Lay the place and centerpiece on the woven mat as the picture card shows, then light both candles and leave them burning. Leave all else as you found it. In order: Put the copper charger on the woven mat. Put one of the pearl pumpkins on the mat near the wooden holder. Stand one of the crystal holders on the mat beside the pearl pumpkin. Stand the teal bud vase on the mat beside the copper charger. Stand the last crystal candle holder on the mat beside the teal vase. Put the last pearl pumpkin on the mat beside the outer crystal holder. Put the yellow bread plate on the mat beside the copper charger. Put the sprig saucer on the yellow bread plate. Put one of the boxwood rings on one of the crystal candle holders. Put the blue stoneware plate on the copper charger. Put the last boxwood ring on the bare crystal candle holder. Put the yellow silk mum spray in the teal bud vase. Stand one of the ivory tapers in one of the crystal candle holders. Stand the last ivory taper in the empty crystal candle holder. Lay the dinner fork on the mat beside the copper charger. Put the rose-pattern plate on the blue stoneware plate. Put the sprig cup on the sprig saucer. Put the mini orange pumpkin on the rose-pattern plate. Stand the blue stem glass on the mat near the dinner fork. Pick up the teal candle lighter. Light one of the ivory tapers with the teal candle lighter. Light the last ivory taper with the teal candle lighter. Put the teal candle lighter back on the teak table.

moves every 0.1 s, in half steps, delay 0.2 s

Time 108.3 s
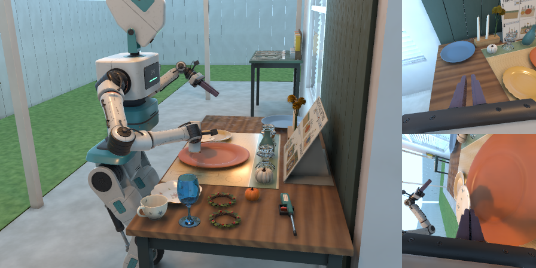C518 R497651684504546589498589454002e436614577 L523627817578557475469500405013e410627811

R538508602501486499500
R536508601501486499500
R536510601500486500500
R536510601500488500500
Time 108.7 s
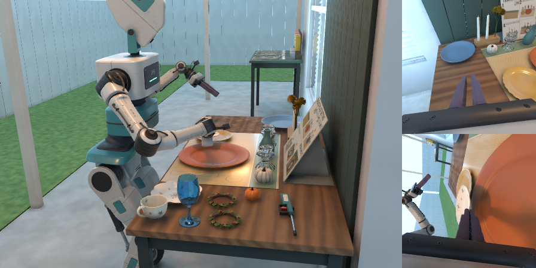C518 R505653706493545589504589455002e455620595 L523627817578557475469500405013e410627811

R539508601501490499500
R536508598501492499500
R533508590
R526508569
